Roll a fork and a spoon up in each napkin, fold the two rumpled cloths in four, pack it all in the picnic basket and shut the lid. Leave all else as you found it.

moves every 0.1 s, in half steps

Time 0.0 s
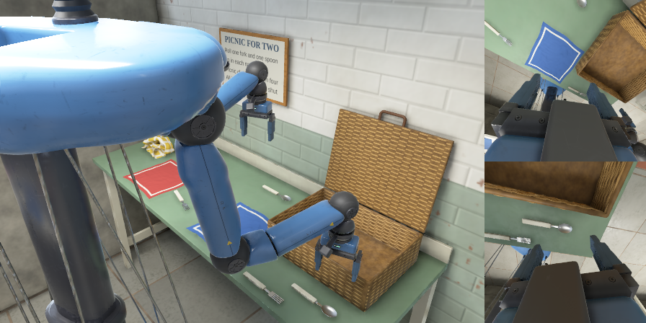C528 R562699452500600500589500455094e488654425 L509638558500600500589500455094e447604515

hold
B502504496
B506513484
L498500502 B513526469
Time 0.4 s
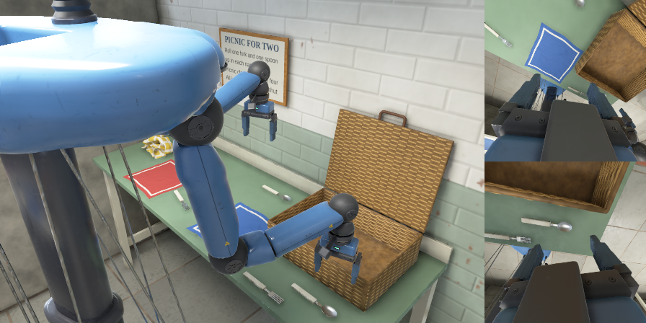C528 R561699450500600500588500452094e487654425 L512638557500600500588500452094e447604516

B519538455
B524546446
B527550440
B528552438
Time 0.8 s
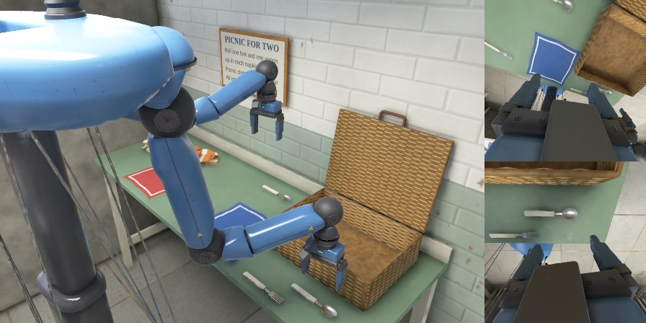C528 R549698445500600500578500438094e474654432 L519638560500600500578500438094e449604528

B527550439
R505502497 B524544445
B519536455
B513525468
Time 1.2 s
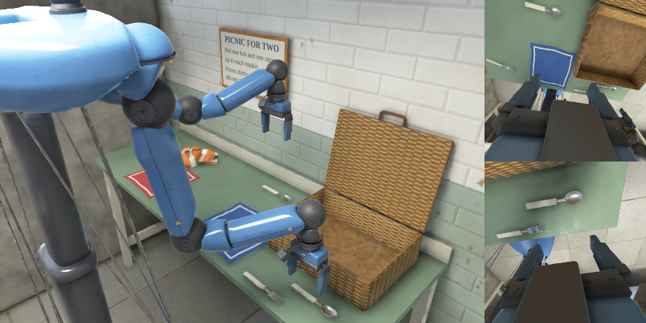C528 R540698443500600500569500427094e461654442 L526638561500600500568500427094e453604541

B507513483
hold
hold
hold
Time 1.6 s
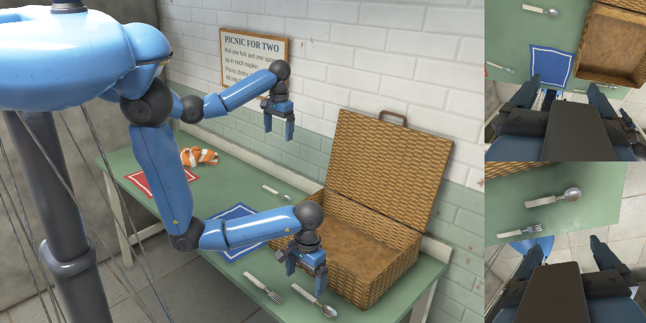C528 R538699442500600500567500425094e460654444 L528638560500600500566500425094e454604543

hold
hold
hold
hold
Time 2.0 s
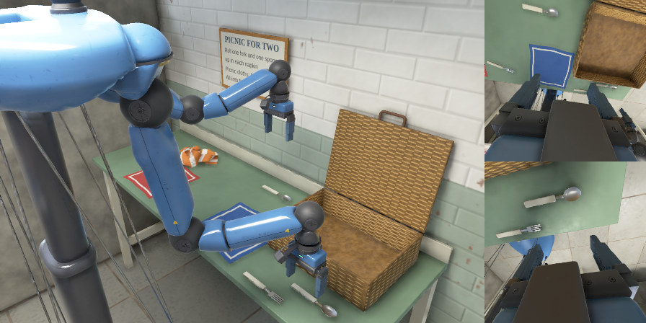C528 R538699442500600500567500425094e460654444 L528638560500600500566500425094e454604543

hold
hold
hold
R500504498 L500504498
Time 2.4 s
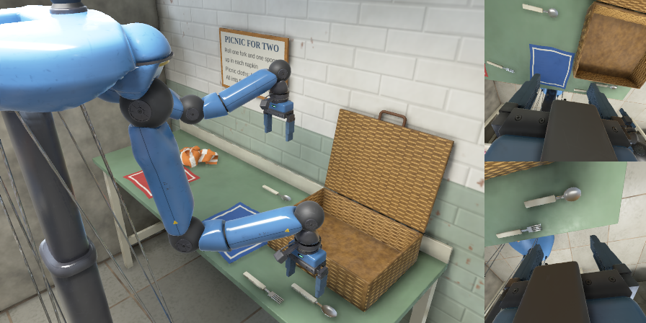C528 R538699442500600500566500425094e460654444 L528638560500600500566500425094e454604543

R500516500e500518500 L500516502e500518500
R498532502e500536500 L498534502e500536500
R500544502e498542500 L500546502e500544500
R502550500e498540500 L502550500e498544500
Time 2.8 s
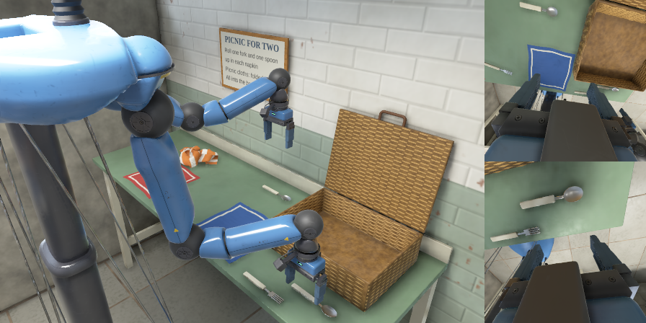C528 R538707442500600500566500425094e459660444 L528646560500600500566500425094e454611543

R500546500e500540500 L500544500e498542500
R498540500e500540500 L498538498e500540500
R498534500e500540500 L498532498e500538500
R498522500e502536500 L498522500e502532500
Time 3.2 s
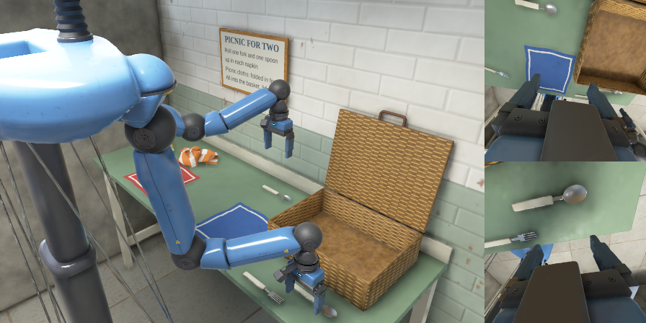C528 R538716442500600500566500425094e459669444 L528655560500600500566500425094e454620543

hold
hold
hold
hold
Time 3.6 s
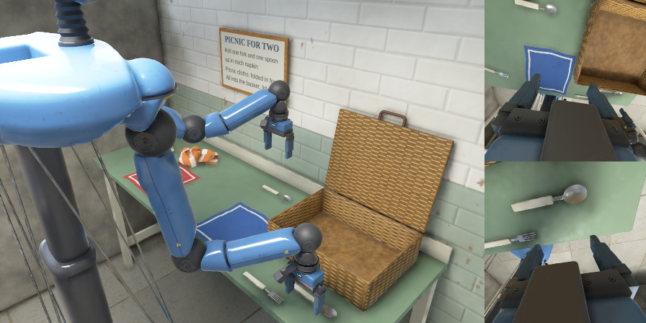C528 R538716442500600500566500425094e460671444 L528655560500600500566500425094e454622543

hold
R500502502500504500500
R502502502500508500497
R501500504500514500500
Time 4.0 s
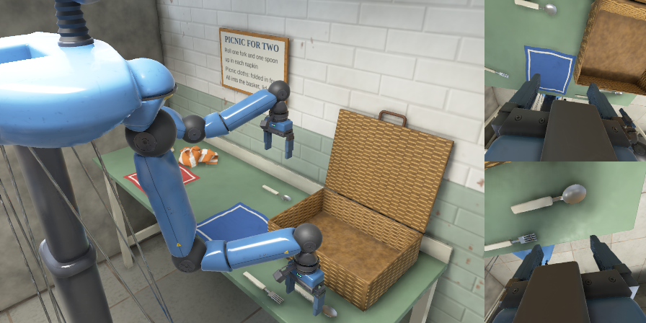C528 R539716442500600500563500422094e460671444 L528655560500600500566500425094e454622543

R501500508500520500500 L500500500
R503502510500526500500
R503502510500530500493
R503502510500530500500
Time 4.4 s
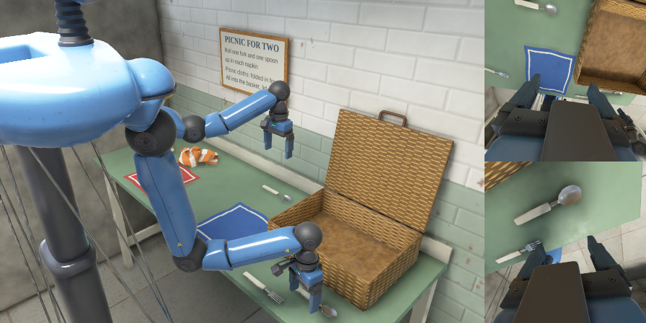C528 R539717444500600500546500411084e460671444 L528655560500600500566500425094e454622543

R503502510500530500496
R502502512500532500500
R502502512500532500497
R503502510500532500500
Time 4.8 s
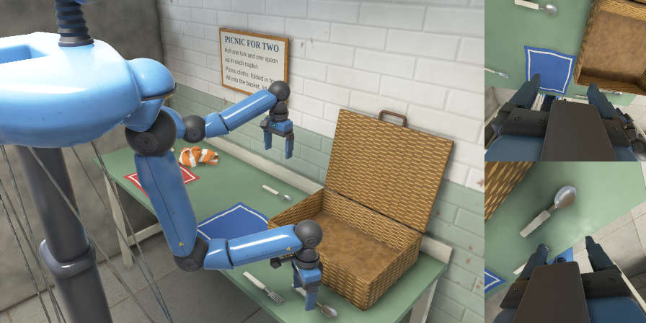C528 R540717447500600500526500403077e461671445 L528655560500600500566500425094e454622543

R501502510500530500497
R500502512500530500500
R503504510500532500496
R503504510500532500500
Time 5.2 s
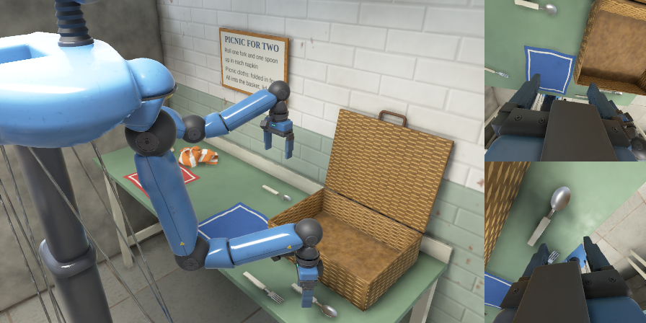C528 R540718449500600499498499400070e461671445 L528655560500600500566500425094e454622543

R500502512502530500497
R502502512502530498500
R503502510500530500496
R501502510500530500500
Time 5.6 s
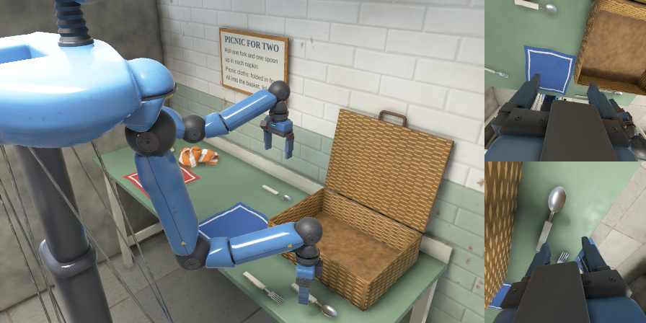C528 R541719452500600500475500403063e462671445 L528655560500600500566500425094e454622543

R503502510500532500497
R503502510500532500500
R502502512500530500497
R502502512500530500500
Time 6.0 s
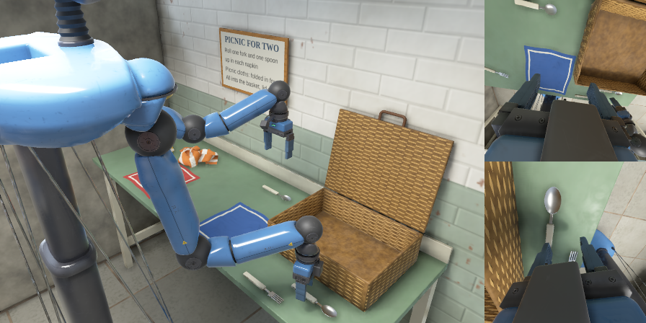C528 R541719455500600500452500412057e462671446 L528655560500600500566500425094e454622543

R503502510500532500496
R503502510500532500500
R504502513500530500500
R506508515500526500500
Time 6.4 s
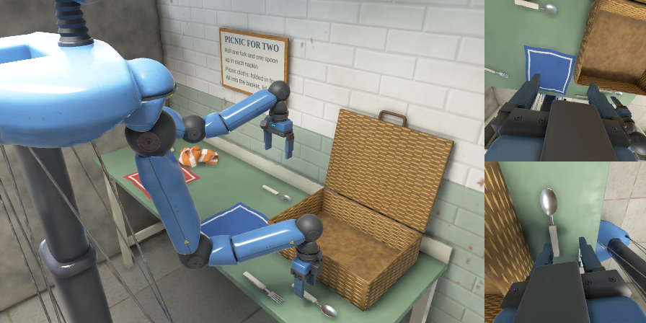C528 R542720457500600500435500424053e463671446 L528655560500600500566500425094e454622543

R510518518500522500497
R513526520500516500500
R517528521500510498500
R515524518
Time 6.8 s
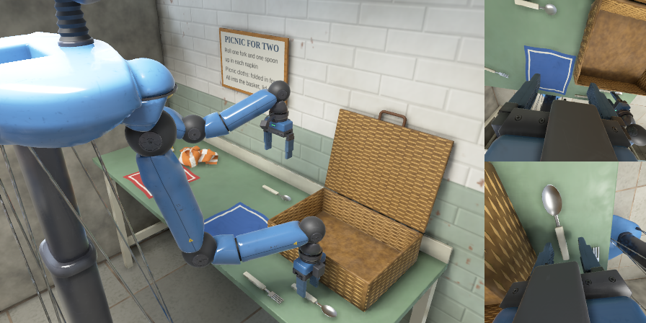C528 R545725461500600500425500434050e466670448 L528655560500600500566500425094e454622543

R510516512
R503508505
R500502502
hold
hold
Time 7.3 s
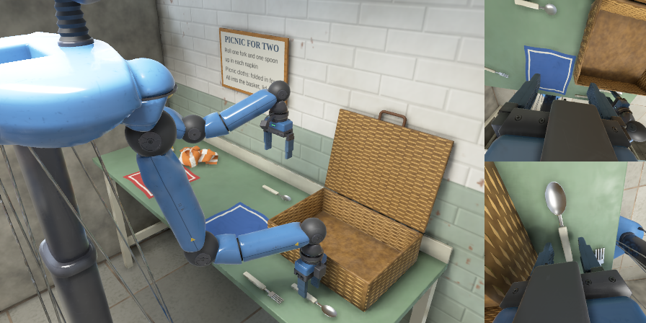C528 R546727463500600500425500434050e467670448 L528655560500600500566500425094e454622543

R500500500500500500496
R500504500
R500508500
R500510500
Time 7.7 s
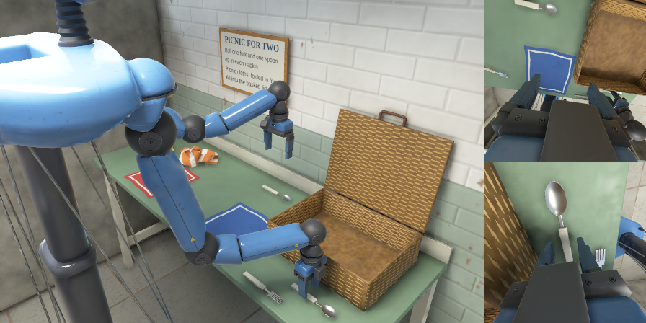C528 R546729463500600500425500434046e467670448 L528655560500600500566500425094e454622543

R500510500
R500510500500500500494
R500510500
R498510500
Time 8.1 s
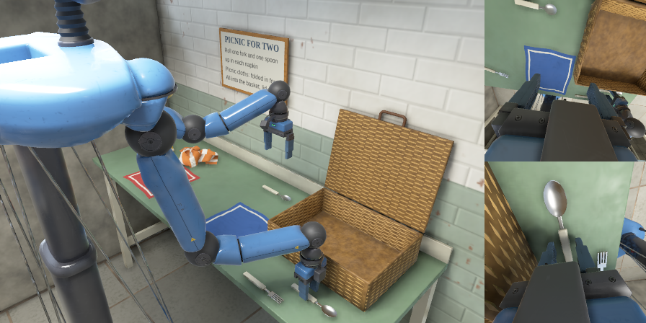C528 R546731463500600500425500434040e467670448 L528655560500600500566500425094e454622543

R498510500
R500512500
R500510500
R500508500
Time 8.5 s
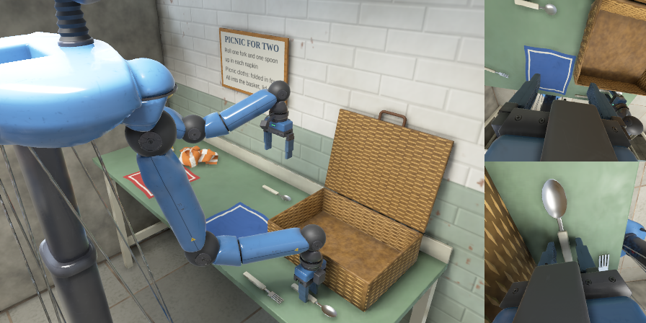C528 R546734463500600500425500434040e467670448 L528655560500600500566500425094e454622543

R500506500
R500504500
R500506500
R500506500
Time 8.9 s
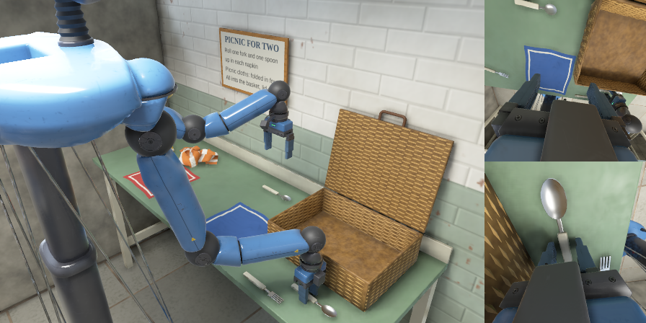C528 R546735463500600500425500434040e468670448 L528655560500600500566500425094e454622543

R500506500
R500506500
R498506500
R500508500
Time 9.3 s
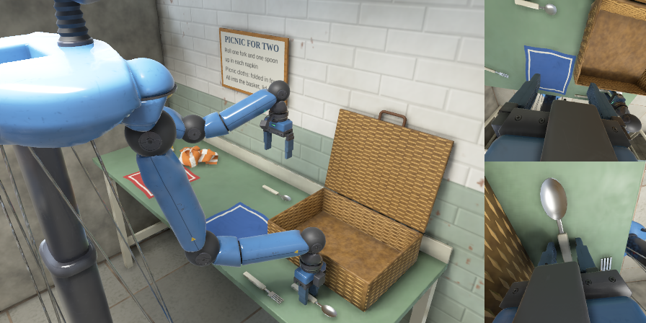C528 R546736463500600500425500434040e468670448 L528655560500600500566500425094e454622543

R500500500
hold
hold
hold
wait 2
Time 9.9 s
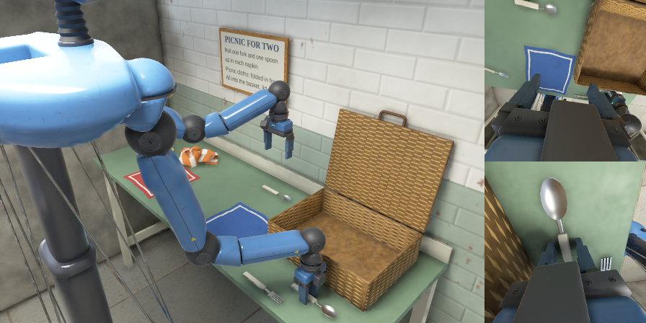C528 R546736463500600500425500434040e468670448 L528655560500600500566500425094e454622543

R500498500500500500497
R500496500
hold
hold
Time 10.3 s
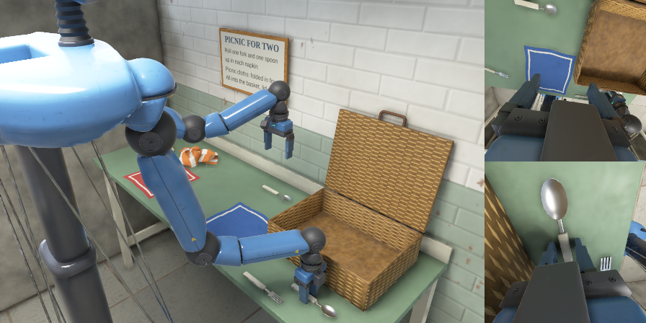C528 R546736463500600500425500434037e468670448 L528655560500600500566500425094e454622543

R498500500500500500497
hold
R500498500500500500497
hold
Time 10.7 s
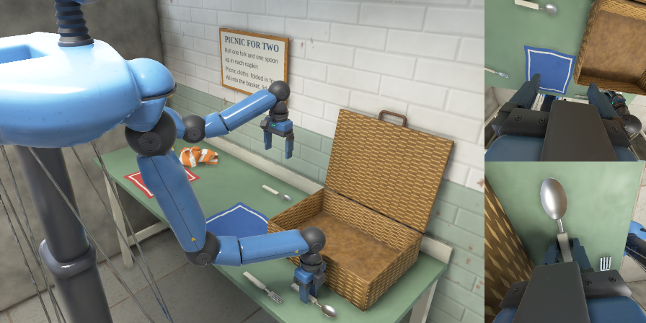C528 R546735463500600500425500434031e468670448 L528655560500600500566500425094e454622543

R500500500500500500497
hold
R500500500500500500497
R500498500
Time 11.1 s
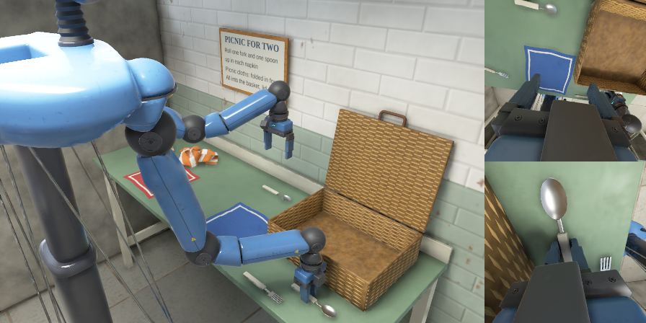C528 R546736463500600500425500434025e468670448 L528655560500600500566500425094e454622543

R500498500500500500497
hold
R500500500500500500497
hold
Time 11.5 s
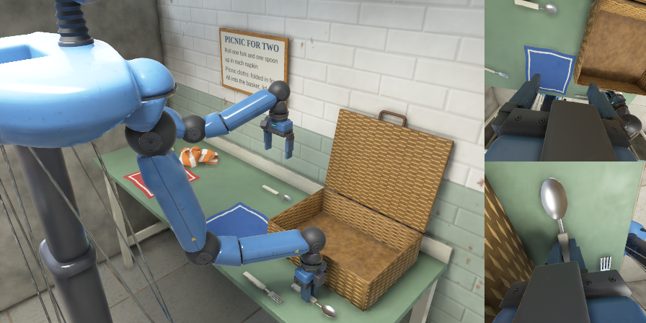C528 R546736463500600500425500434019e468670448 L528655560500600500566500425094e454622543

R498500500500500500497
hold
R500498500500500500497
hold
R500500500500500500497
hold
